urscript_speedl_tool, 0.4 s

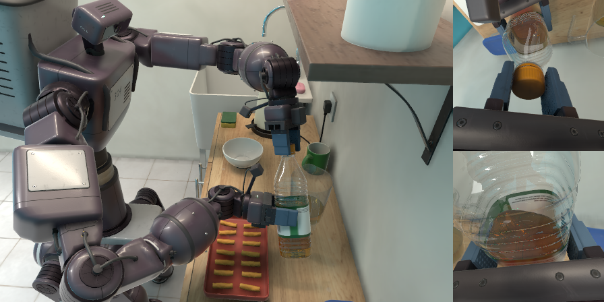R 159 591 591, 99 2 -16, -14 -41 -90, 76. L 145 448 657, 12 90 -42, 65 25 72, 36. Camera 761, 0 57 82, 100 0 0

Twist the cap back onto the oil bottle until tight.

speedl(in_tool([0.000, 0.000, 0.000, 0.00, 0.00, 0.00]), a=5) # right
rq_move(76) # right
speedl(in_tool([0.000, 0.000, 0.002, -0.01, 0.00, 0.00]), a=5) # left
rq_move(71) # left
